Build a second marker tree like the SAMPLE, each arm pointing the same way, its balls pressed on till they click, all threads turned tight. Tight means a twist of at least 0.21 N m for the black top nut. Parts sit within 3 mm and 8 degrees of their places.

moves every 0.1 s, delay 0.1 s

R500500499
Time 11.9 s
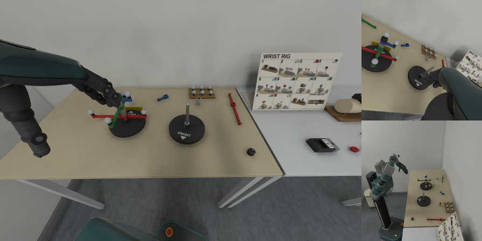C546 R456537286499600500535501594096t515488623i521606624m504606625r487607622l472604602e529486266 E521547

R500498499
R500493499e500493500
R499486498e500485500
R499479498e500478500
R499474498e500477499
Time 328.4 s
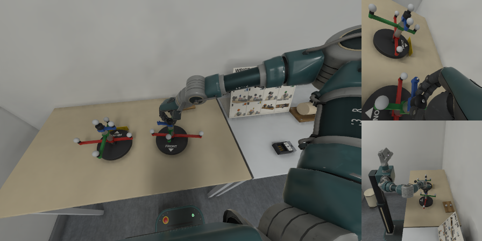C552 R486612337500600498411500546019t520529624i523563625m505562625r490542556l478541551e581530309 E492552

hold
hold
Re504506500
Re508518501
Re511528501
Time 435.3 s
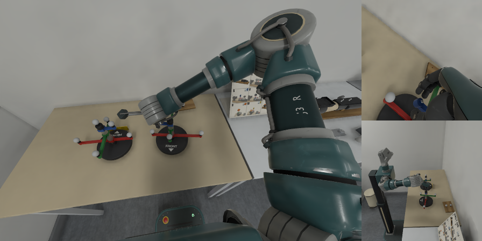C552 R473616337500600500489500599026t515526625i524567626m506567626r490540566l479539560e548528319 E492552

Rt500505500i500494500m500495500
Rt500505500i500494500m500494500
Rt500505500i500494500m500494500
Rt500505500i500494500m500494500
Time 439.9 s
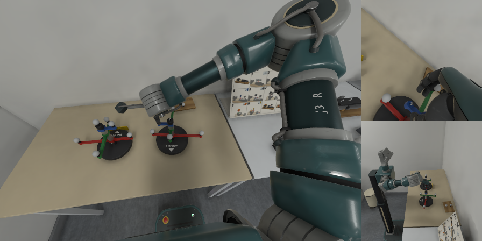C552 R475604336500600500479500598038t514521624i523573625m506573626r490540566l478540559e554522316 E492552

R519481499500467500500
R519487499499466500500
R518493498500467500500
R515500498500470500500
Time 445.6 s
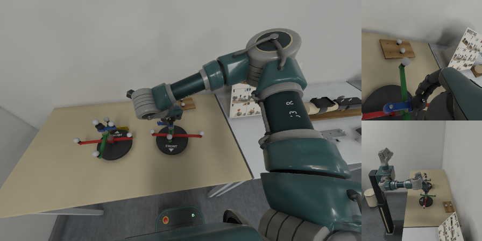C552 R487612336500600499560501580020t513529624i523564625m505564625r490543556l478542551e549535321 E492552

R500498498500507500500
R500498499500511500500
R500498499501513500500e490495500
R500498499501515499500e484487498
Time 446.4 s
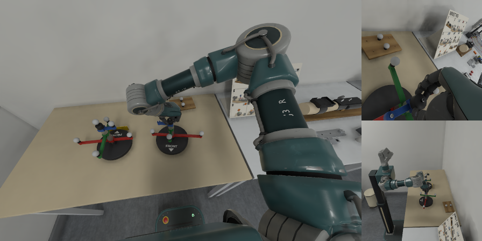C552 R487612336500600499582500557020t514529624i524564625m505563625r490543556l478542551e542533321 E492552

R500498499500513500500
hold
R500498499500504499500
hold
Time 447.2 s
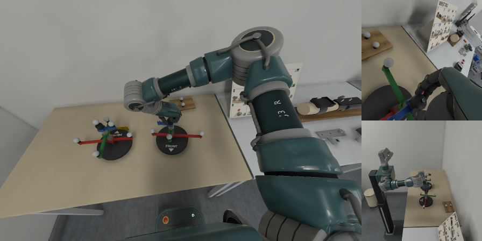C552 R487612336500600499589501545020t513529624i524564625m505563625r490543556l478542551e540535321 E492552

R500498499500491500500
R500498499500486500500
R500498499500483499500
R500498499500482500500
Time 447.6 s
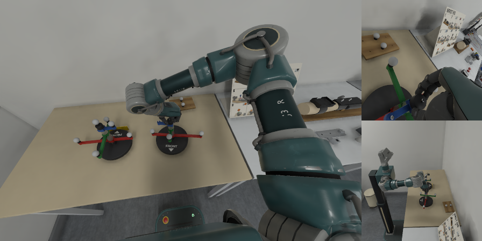C552 R488612336500600499581500558020t516529624i524564625m505562625r490543556l478542551e542534321 E492552

R500498499500482500500
R500498500501482500500
R499498500501482500500t502533486m500489494
R499498500500482500500
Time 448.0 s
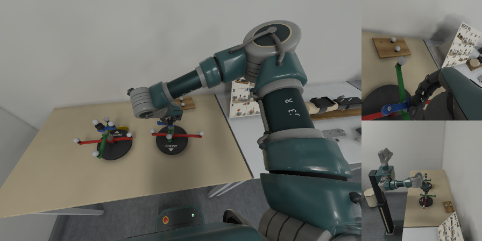C552 R488612336500600499565500576019t521528624i523565625m505560624r490543556l478542551e546532321 E492552

R498498501500481500500t498533487
R498498501500481500500t496532487m501491495
R497498501501482500500t494532487
R497498501501483500500t492532487i498481494
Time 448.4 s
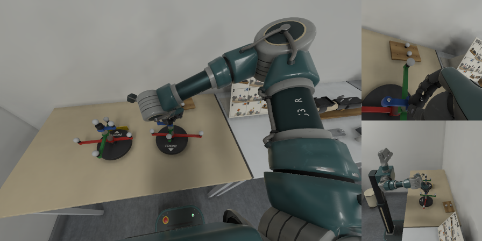C552 R488612337500600499544501590018t525529624i523565625m505559624r490543556l478542551e550531320 E492552

R497498501500480500500
R497498501500475500500t491532487
R497498501500471500500
R497498501500470500500e527496492
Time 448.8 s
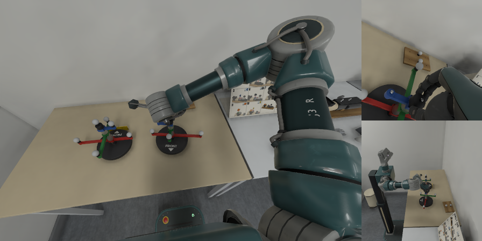C552 R488612337501600500517500599019t520529624i523565625m506561624r490543556l478542551e557530318 E492552

R498498501500472500500
R498498500500477500500t498532486i498484494
R499498500500485501500
hold
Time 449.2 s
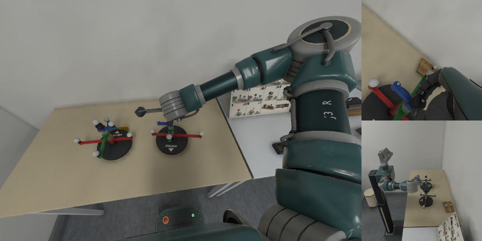C552 R487612337501600500482501598020t515528624i523564625m506562625r490543556l478542551e566529316 E492552

R499498500501498500500
hold
R499498500500499500500
hold
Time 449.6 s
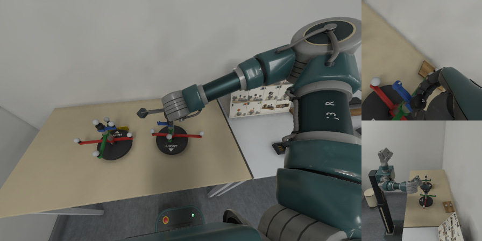C552 R487612337501600500479500598020t514528624i523564625m506562625r490543556l478542551e568530315 E492552

hold
R499500499
hold
hold
hold
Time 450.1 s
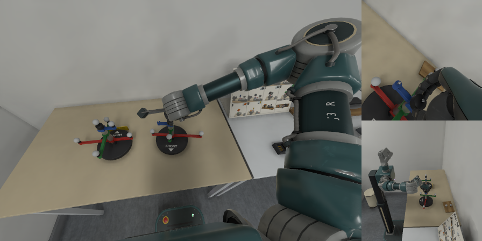C552 R487612337500600500478500598020t514528624i523564625m506562625r490543556l478542551e568530315 E492552

Rt500528489i499487495m500489495
R499499499t500512497i500494498m500495498
R499498500t500499500i499500500m500501500
Rt500499500i499501500
Rt499499500i499502500m500502500
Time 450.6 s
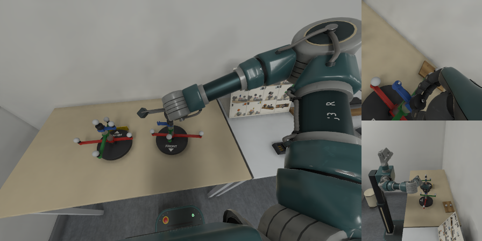C552 R487612337500600500478500598023t515526624i523565625m506563625r490543556l478542551e568530315 E492552

Rt499500499i500503500m500502500
Rt500497499i500505500m500505500
Rt500493499i500508500m500509500r500499502l500500503
Ri501506500r500498506l501498505
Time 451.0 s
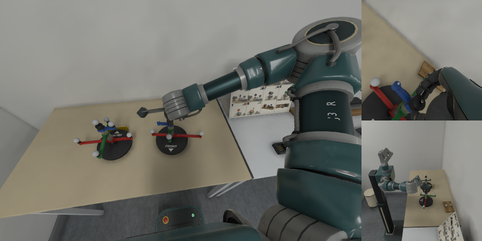C552 R487612337500600500478500598030t514523624i523569625m506567625r490543556l478542551e568529315 E492552

Rt500497500r500498504l501497506
Rr500498506l500499503
Rt501501501m500501500r500499505l500500502
Rl500500502
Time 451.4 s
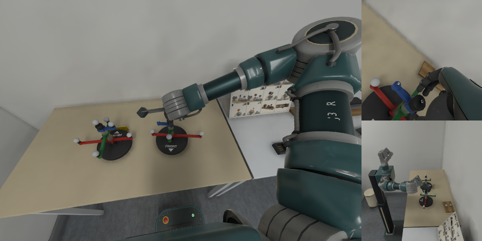C552 R487612337500600500478500598041t514518624i524574625m506574625r490540562l478540557e568529315 E492552

R499499499
R499498499r500500501
R499490499l501500501
R500481498
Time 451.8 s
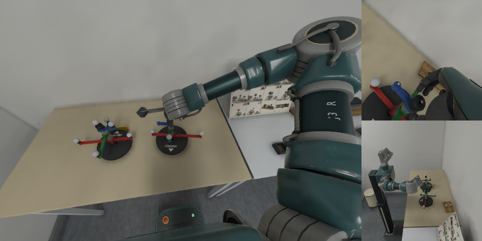C552 R487611337500600500478500598040t515519624i524574625m506574625r490540566l478540559e568529315 E492552

R512477499500503500500
R527482501500506500500l500499501
R544495502500509500500
R554510500500511500500
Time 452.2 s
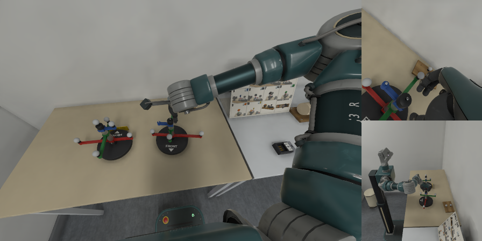C552 R494604338500600500483500599040t515519624i524574625m506574625r490540566l479539560e574526311 E492552

R558521496500512500500e543516477
R555527493500512500500e542524476
R546530492501511499500e539533479
R537532491500509499500
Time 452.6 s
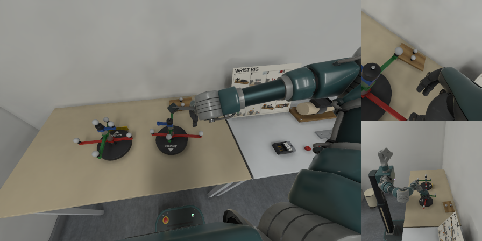C552 R516612336499600500499500600040t515519624i524574625m506574625r490540566l478539560e591532302 E492552

R523529493500506499500e519528489
R512524496e510524494
R503515498e506518497
Re505509497
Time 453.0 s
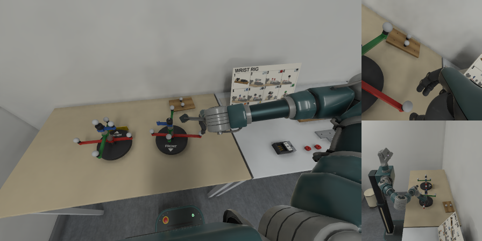C552 R525624334500600500507500600040t515519624i524574625m506574625r490540566l478539560e599544297 E492552

R499501498
hold
hold
R499507499500500501500
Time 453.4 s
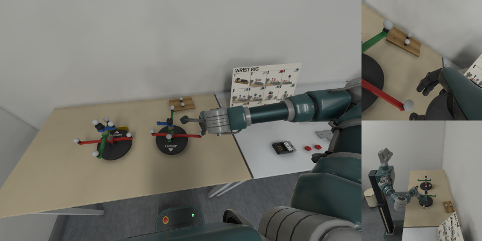C552 R525624334501600500507500600040t515519624i524574625m506574625r490540566l478539560e600546297 E492552

R498515499
R498520499
R498520499e496507505
R499516499
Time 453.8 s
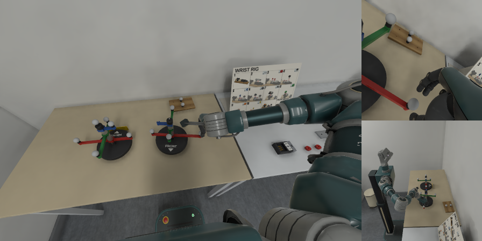C552 R525630334500600500507500600040t515519624i524574625m506574625r490540566l478539560e599549298 E492552

R499511499
hold
hold
hold
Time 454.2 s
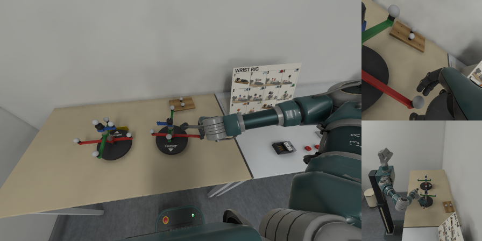C552 R525634334500600500507500600040t515519624i524574625m506574625r490540566l478539560e598551299 E492552

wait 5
Rt500505500i500496500m500496500
hold
Rt500505500i500496500m500496500
Rt500505500i500496500m500496500
Rt500504500i500496500m500496500
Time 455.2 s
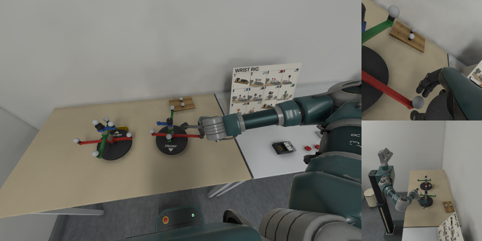C552 R525634334500600500507500600032t515524624i524570625m506570625r490540566l478539560e598550299 E492552

Rt500504500i500496500m500496500
Rt500505500i500496500m500496500
Rt500505500i500496500m500496500
Rt500502500i500496500m500496500
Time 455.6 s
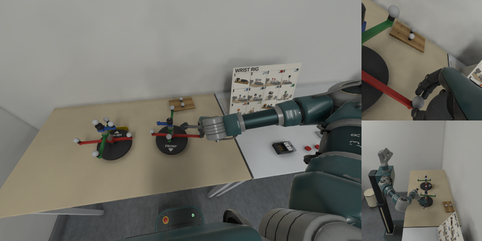C552 R525634334500600500507500600022t515528625i524565625m506565625r490540566l478539560e598550299 E492552

Rt500502499i499500500m500499500
Rt500508498i499498499m500498499r500500499l501501499
R499500499t501513496i499495498m500496498r500500497l501500497
Rt501516495i499493498m500494497l501500497
Rt501514496r500500497l501500497
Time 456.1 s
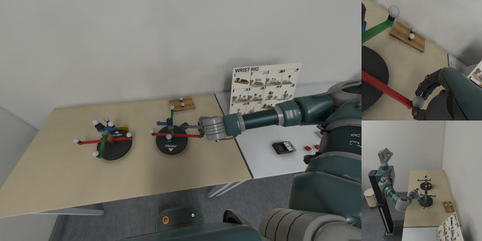C552 R525634334500600500507500600018t515530624i523564625m506564625r490540564l479539558e598550299 E492552

Rt501514496r500500497l501501497
hold
Rr500500497l500500498
Rr500501497l500500498
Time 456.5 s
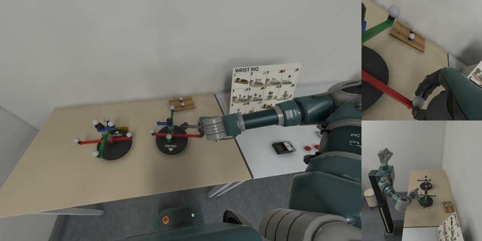C552 R525634334500600500507500600018t515531624i523564625m507563625r490540561l479540555e598551300 E492552

hold
Rr500501498l500501498
R499499500
R499499501
R499499502r500501499l500501499
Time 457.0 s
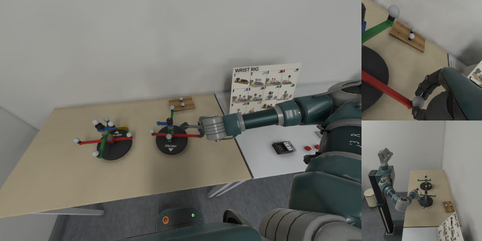C552 R525634334500600500507500600018t515531624i523564625m507563625r490541557l479541552e598551300 E492552

hold
R499499501
Rr499501499
hold
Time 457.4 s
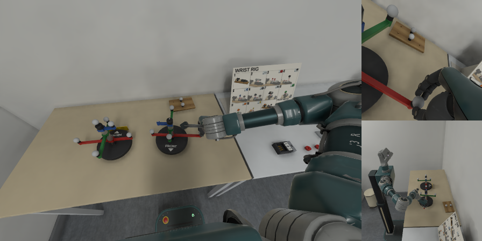C552 R525634335500600500507500600018t515531624i523563625m507563625r490542557l478541551e598550300 E492552

hold
Rt501507498i500497499m500497499
Rt501500500i500499500m500499500r501500500
Rt500499500i500501500m500501500
Rt500499500i500502500m500502500
Rt500499500i500503500m500503500
Rt500498500i500503500m500503500
Rt500491500i500508500m500507500r499500503l500499503
